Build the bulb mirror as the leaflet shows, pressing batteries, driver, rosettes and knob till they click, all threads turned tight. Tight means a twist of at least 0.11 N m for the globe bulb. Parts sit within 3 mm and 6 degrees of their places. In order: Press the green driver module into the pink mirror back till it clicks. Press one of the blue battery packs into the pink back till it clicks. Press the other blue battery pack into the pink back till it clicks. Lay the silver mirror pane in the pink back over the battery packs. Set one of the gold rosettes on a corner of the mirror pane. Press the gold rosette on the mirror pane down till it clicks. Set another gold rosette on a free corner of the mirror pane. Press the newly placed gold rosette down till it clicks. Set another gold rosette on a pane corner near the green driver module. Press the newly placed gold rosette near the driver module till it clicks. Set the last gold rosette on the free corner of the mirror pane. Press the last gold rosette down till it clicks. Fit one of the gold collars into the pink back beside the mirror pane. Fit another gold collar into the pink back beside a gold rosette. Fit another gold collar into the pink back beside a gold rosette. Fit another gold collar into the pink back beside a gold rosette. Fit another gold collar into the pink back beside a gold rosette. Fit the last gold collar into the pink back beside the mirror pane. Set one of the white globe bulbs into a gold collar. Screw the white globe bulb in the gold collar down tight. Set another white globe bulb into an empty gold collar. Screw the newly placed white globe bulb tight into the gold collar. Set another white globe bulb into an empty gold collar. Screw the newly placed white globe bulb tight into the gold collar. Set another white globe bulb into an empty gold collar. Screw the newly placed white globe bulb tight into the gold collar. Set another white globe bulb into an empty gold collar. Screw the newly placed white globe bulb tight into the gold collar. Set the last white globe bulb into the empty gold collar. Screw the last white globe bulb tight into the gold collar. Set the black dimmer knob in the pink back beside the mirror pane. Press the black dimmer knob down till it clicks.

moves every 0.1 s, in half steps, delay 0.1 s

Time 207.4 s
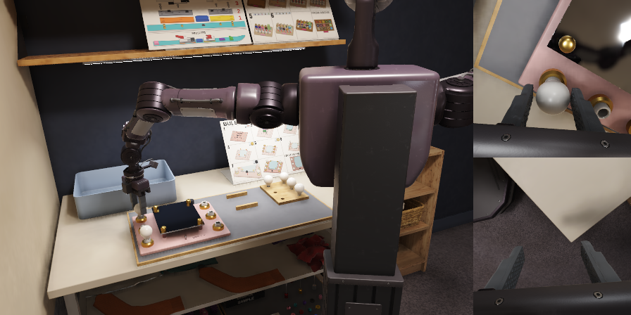C520 R642638566500600500527500596069e689541515 L407656544500600500571500430046e445547492

L504488499
L503468497
L502440498500498502500
L506408499500496500500
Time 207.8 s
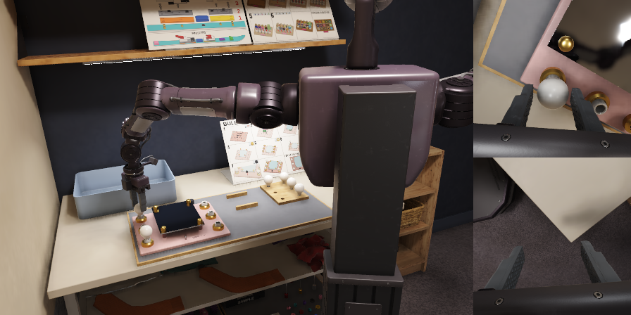C520 R642638566500600500527500596069e689541515 L407651544500600500572500430046e445546490

L532414513500484500500
L570452534500464500500
L600488550500450500500
L607504556500444500500
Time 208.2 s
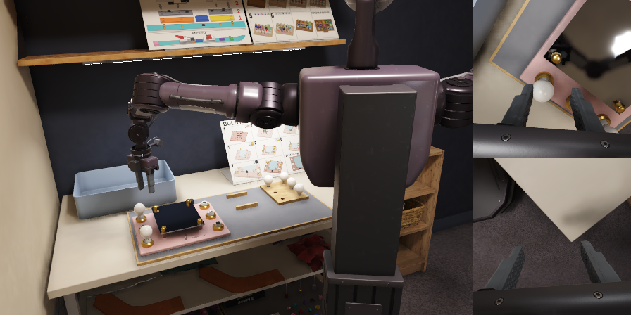C520 R642638565500600500527500596069e689541515 L417637549500600500584500445046e445540486

L607508556500442500500
L607510554500440500500
L607510552500442498500
L609508552502442498500
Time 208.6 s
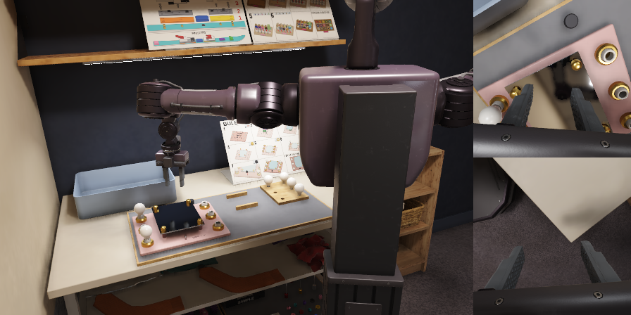C520 R642638566500600500527500596069e689541515 L441639562500600500599500487046e445546491

L607508554502440500500
L607510554500442500500
L608510556500442500500e527552575
L607510554500442500500e534536581
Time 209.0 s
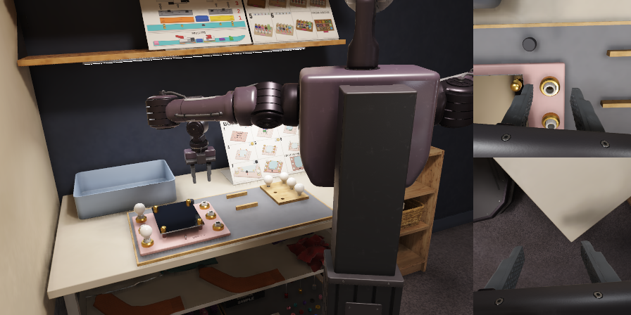C520 R642638566500600500527500596069e689541515 L464642575500600500595500530046e447556503

L607508554500442500500e540518587
L605508554500440500500e547512586
L607508554500440500500e555516584
L607508552500442500500e564512583
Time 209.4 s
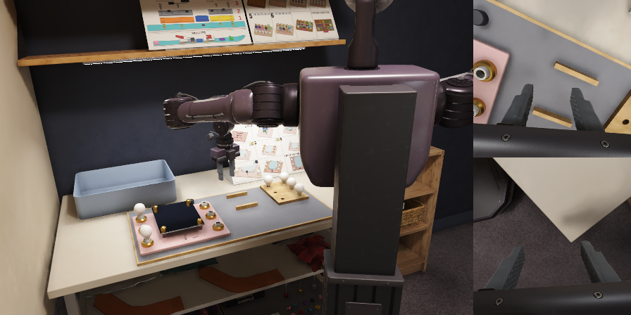C520 R642638566500600500527500596069e689541515 L488644588500600500572500569046e456561521

L607510552500442500500e570494583
L607510554502442500500e578480583
L605508554502442500500e587474578
L602506551500444500500e595474570
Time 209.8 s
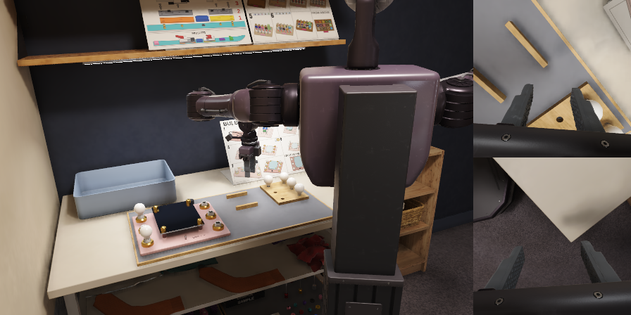C520 R642638566500600500527500596069e689541515 L511647601500600500536500593046e470560539

L585506543500454498500e588476556
L557504529502468500500e566486535
L532500515502480500500e543490520
hold
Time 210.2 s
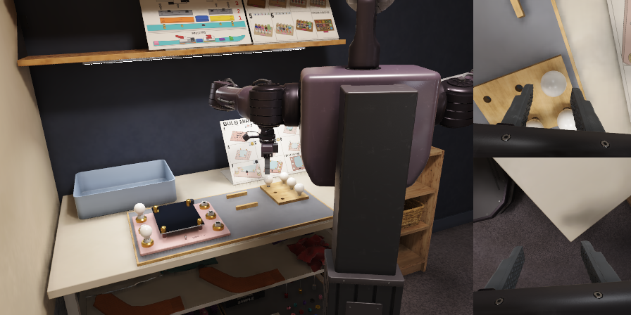C520 R643638566500600500527500596069e689541515 L528648609499600500506500600046e488555551

hold
hold
hold
hold
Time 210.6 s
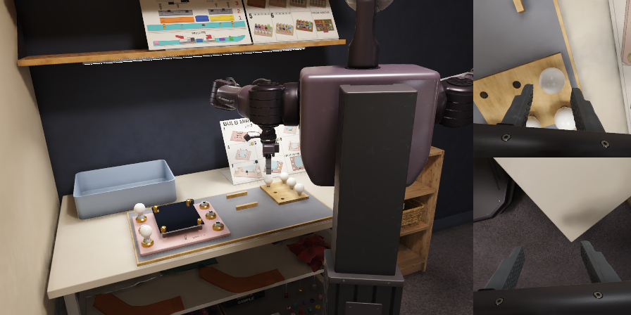C520 R642638566500600500527500596069e689541515 L528648610500600500504500600046e489554552

hold
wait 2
L497520497
L497542497
L499548496
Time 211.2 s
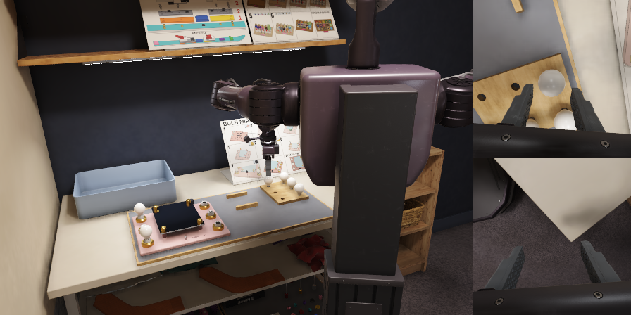C520 R642638566500600500527500596069e689541515 L528652610500600500504500600046e489555552

L500542498
L501528496
L498510498500500500497
L498500498
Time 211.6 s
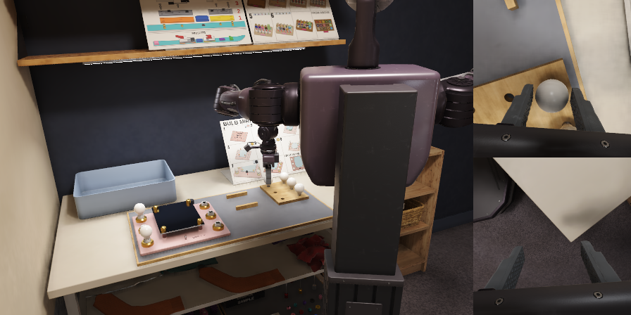C520 R642638566500600500527500596069e689541515 L528660610500600500504500600046e492560552

L501498496500500500496
hold
L498498498
L498498498500500500497
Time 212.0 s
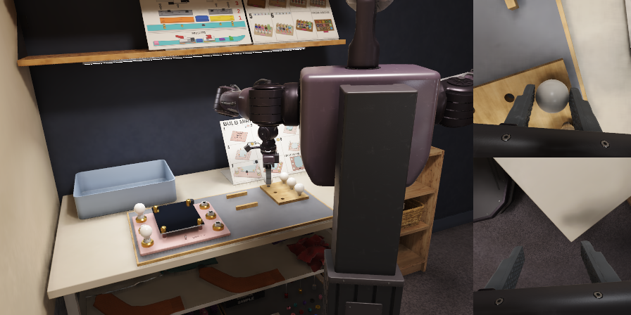C520 R642638566500600500527500596069e689541515 L528660610500600500504500600042e492560552

hold
L500498498500500500497
hold
hold
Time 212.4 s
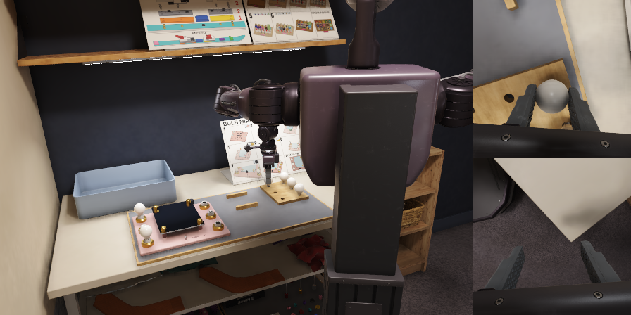C520 R642638566500600500527500596069e689541515 L528660610500600500504500600038e492560552

L498496498
L498480498
L497458495502498500500
L481432484502486500500e469462491
Re497502505 L460418469500472500500e449440479
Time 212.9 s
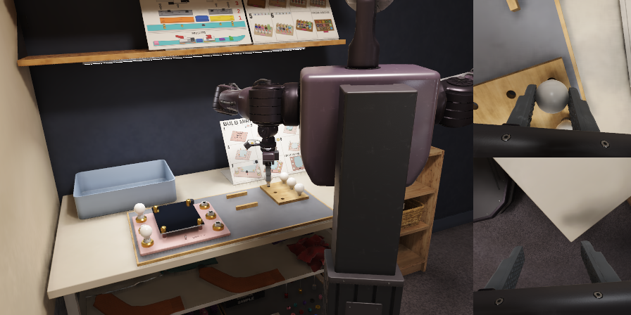C520 R642638566500600500527500596069e689541515 L528655610500600500504500600038e490558552

Re497502503 L433442449500452498500e428452462
L413478430498436498500e416486443
L404498424498432500500e416504435
L403500428500430500500
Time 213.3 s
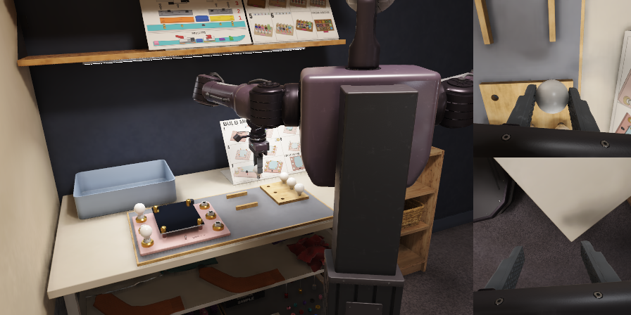C520 R643639565500600500527500596069e689541515 L514644599500600500470500595038e473549542

L405502428500430500500
L404502426498430500500
L406500426498430500500
L406500426500430500500
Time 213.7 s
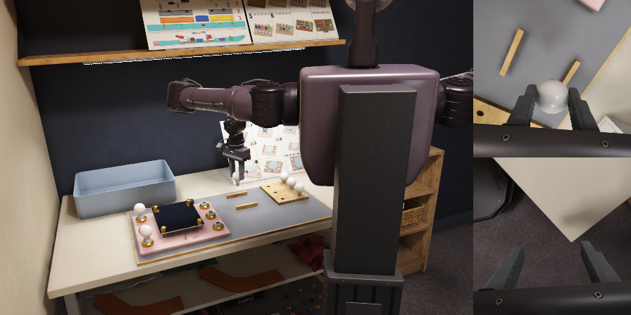C520 R642638566500600500527500596069e689541515 L493644583500600500425500566038e456551523

L407500427500430500500
L406500426500430500500
L405500428500430500500
L407502427498430500500
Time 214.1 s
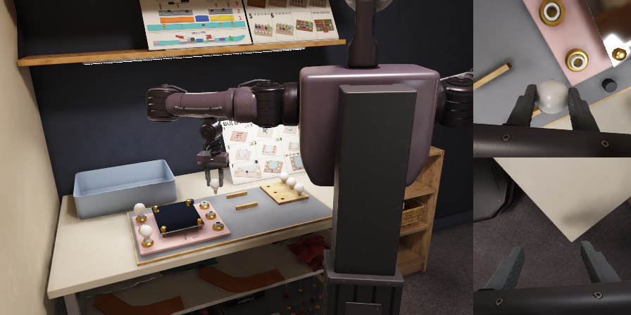C520 R642638566500600500527500596069e689541515 L472644567500600501402500518038e447552501

L407500427498430500500
L405500428500430502500e499504422
L407500429500430502500e501506429
L407500427500430500500
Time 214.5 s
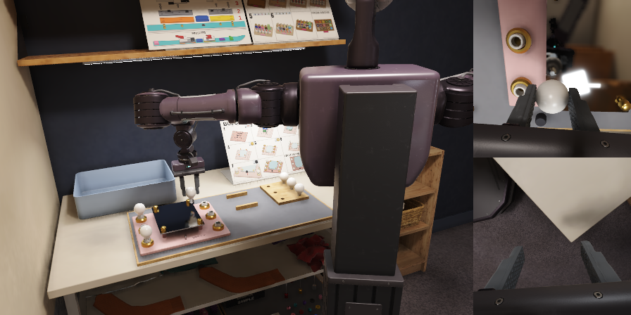C520 R642638566500600500527500596069e689541515 L450645551500600500407500464038e444551482

L406500426500430500500
Re497500503 L407500427500432502500e507484457
L411500431500434502500e505482466
L416500435500438500500
